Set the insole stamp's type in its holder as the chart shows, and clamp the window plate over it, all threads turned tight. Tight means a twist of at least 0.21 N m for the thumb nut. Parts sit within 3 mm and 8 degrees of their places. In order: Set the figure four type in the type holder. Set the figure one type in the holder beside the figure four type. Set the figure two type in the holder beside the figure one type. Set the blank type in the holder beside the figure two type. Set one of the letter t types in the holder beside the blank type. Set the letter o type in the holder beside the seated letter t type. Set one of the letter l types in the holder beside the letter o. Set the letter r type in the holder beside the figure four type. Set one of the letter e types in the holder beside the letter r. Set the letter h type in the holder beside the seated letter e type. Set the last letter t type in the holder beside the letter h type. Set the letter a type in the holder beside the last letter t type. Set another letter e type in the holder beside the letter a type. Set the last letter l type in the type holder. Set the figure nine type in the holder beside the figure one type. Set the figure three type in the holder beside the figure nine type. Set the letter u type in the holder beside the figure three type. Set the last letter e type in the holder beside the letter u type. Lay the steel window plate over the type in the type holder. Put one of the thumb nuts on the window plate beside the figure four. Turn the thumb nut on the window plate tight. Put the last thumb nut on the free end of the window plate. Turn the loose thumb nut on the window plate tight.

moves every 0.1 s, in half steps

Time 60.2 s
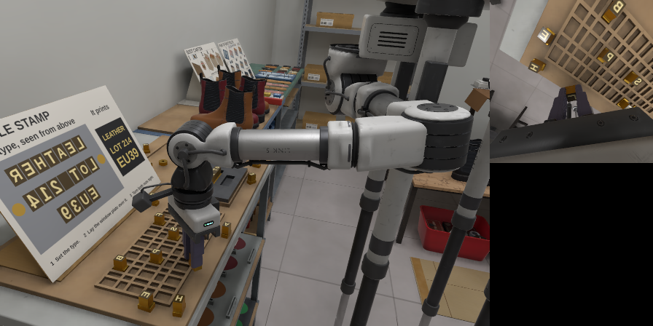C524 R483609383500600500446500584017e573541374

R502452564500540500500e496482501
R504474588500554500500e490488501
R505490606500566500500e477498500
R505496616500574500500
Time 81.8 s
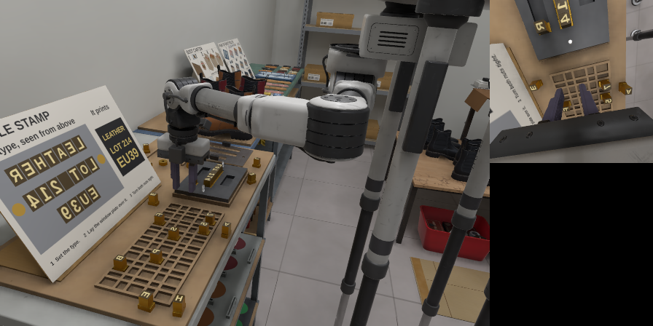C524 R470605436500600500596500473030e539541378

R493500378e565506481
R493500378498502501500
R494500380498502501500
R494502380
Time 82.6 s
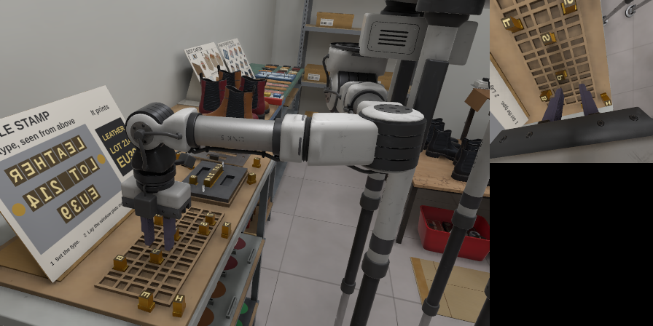C524 R467606383500600500595500469030e556543374

R495520402
R495522425
R497518455
R497512480
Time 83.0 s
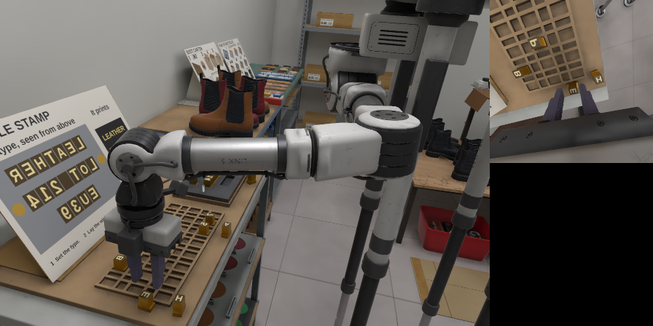C524 R466609366500600500595500468030e556545374

R498506494
hold
hold
R500498500
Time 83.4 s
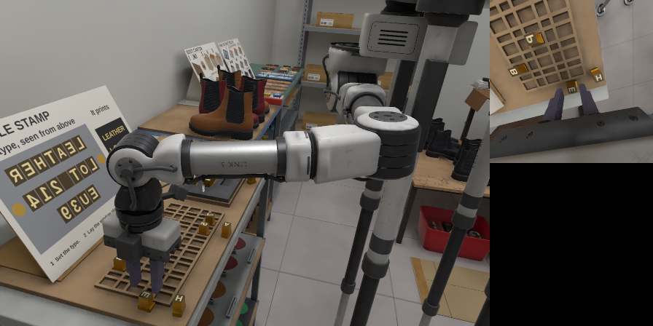C524 R466611365500600500595500468030e555545374

hold
hold
R498508501
R498518501
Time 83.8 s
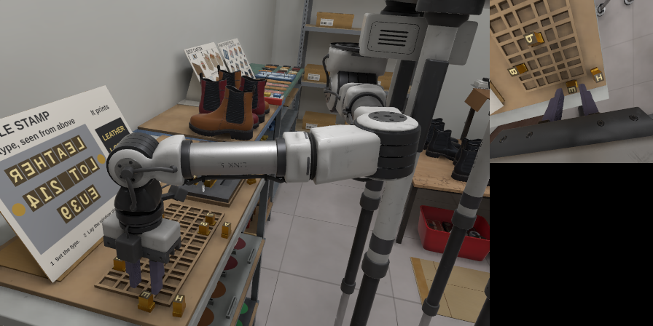C524 R465612365500600500595500468030e555545374

R500526500
R500528500
R500524500e504520501
R501516502500498500470
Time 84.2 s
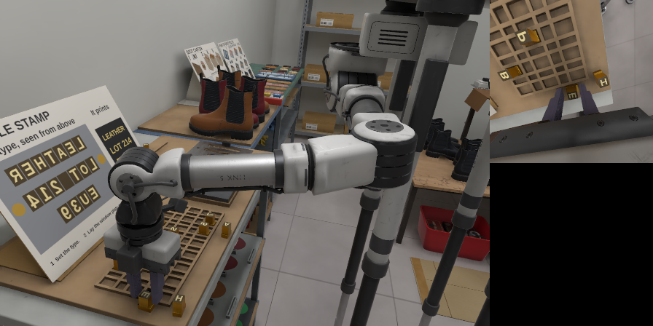C524 R465617365500600500595500468030e555549375

hold
hold
hold
hold
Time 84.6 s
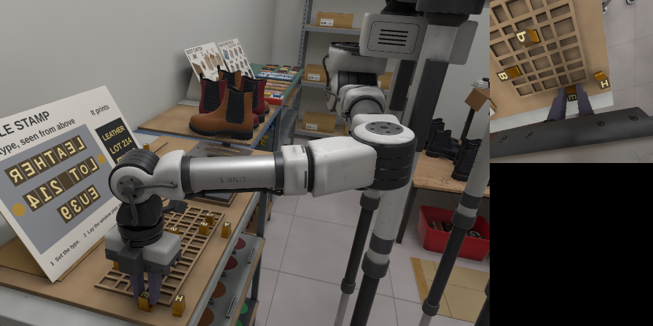C524 R466617365500600500595500469017e555550375

hold
R500496500
R500482500
R501464502
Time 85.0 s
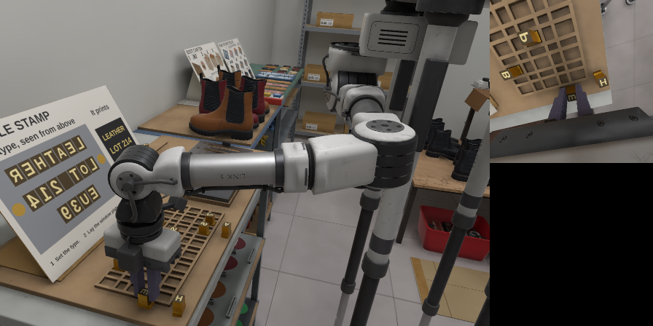C524 R466615365500600500595500469017e555549375

R502446516
R503436534
R504452563
R504474588
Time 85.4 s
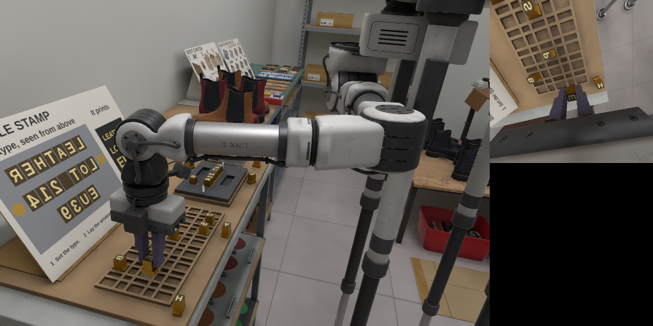C524 R466604376500600499595500469017e557543374

R507490606502498499500
R509496613
R508498618500498500500
R506500620500498500500
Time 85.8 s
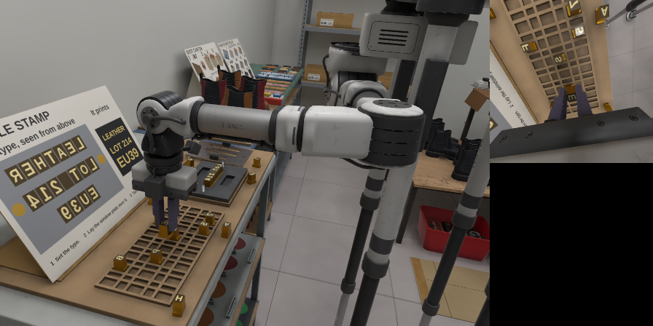C524 R468603400500600499596500471017e555541375

R506500620
R508500620502498499500
R508498620e451504511
R506498618500498500500
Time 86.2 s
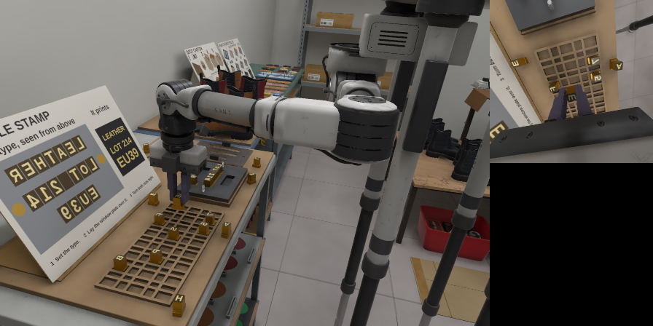C524 R470603427500600500596500472017e547540376

R506500618
R508500618
R508500620502498499500
R508498618
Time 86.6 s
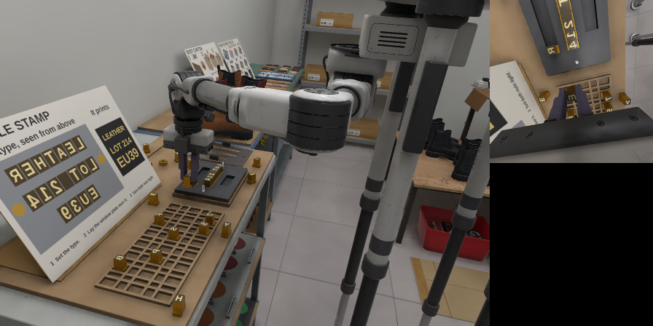C524 R472603453500600500596500473017e531539382

R507498614500498500500
R507500606e421506545
R505510583
R503520559
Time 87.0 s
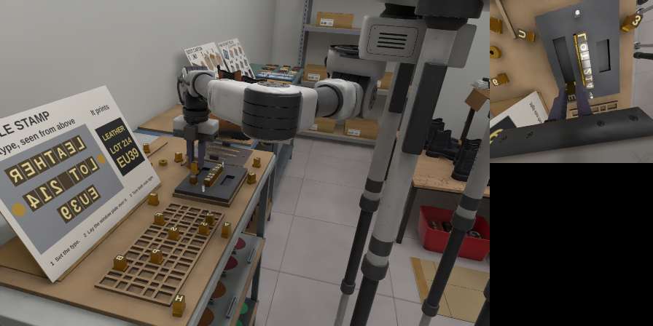C524 R473604472500600499596500474017e514540392

R499528529
R500532508501498502500
R499526498
R499516496
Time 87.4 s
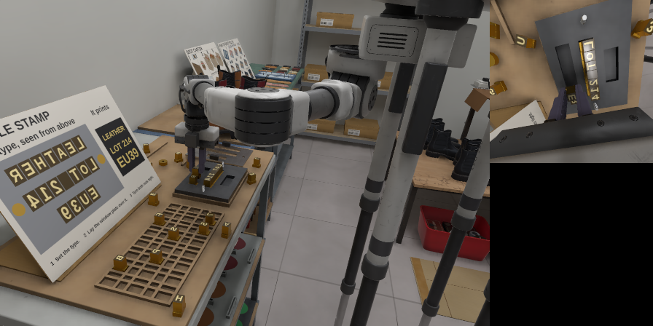C524 R473611476499600500597501475017e511543394

hold
R500502500
R500500500
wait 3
R499502498
R499504498
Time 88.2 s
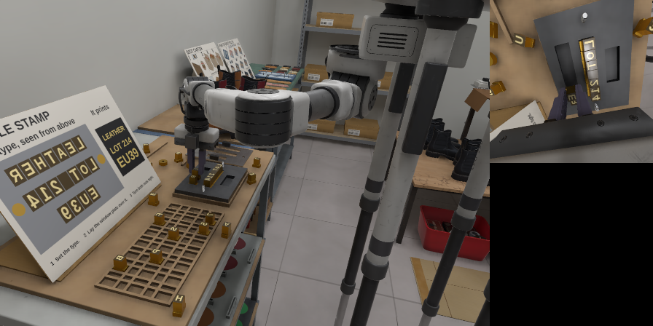C524 R473611476499600500597501475017e511544394

R499504498
R499504498
R501504498
R501504498
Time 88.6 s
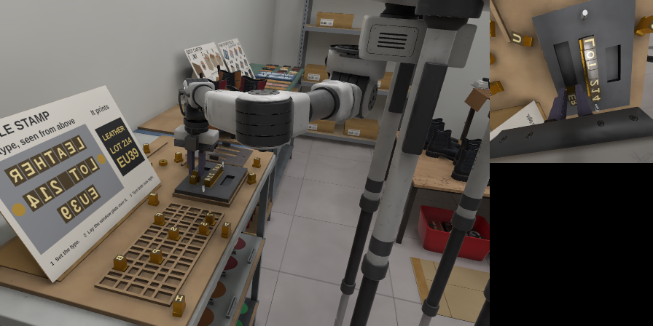C524 R473612475499600500597501475017e511544394

R498504499
R498504499
R499506498
R499510498
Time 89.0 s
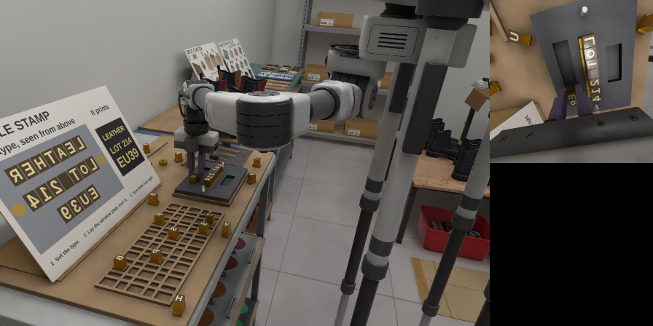C524 R473614475499600500597501475017e511545393

R499510496
R499508496
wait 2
R500500500500500500500
hold
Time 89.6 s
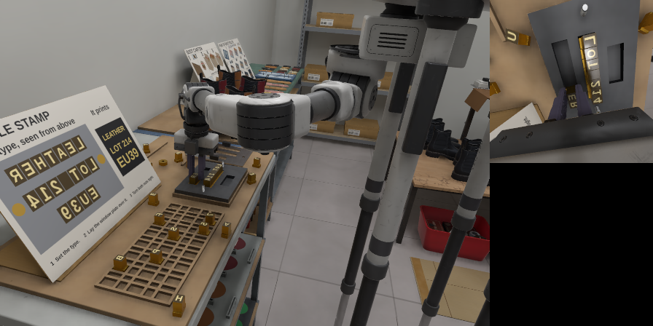C524 R473615475499600500597501474017e512545393

hold
hold
R499500498500500500510
hold
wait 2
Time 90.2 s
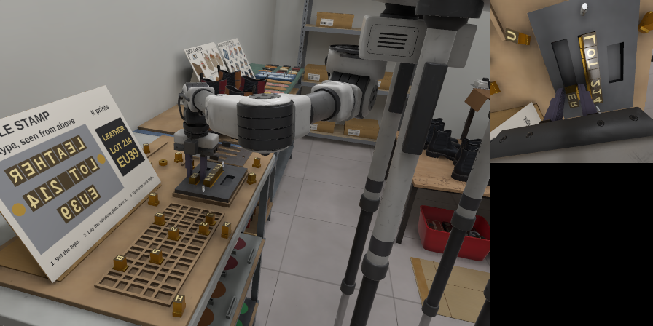C524 R473615474499600500597501474027e512545393

R500496500
R500484500
R500472494500498500500
R501460481500492500500
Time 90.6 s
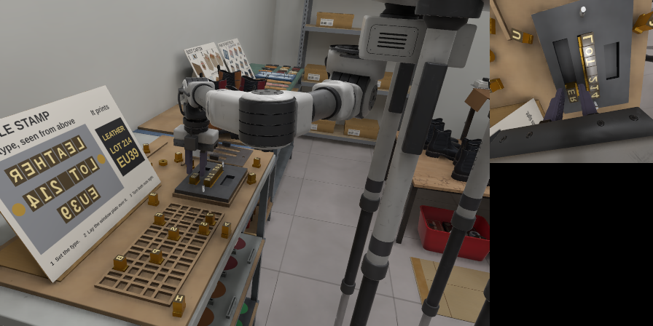C524 R473610473499600500597501476027e512543393

R501458463499484498503
R502472437499474498500
R505488416500464500500
R506496397500456500500
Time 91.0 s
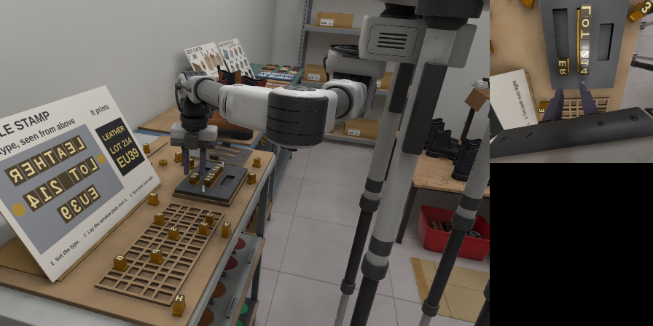C524 R474605458500600500600500498030e523540386

R508500386500450500500
R507500384500448500500
R507500384498450501500e588506471
R507500383498450499500e583506477
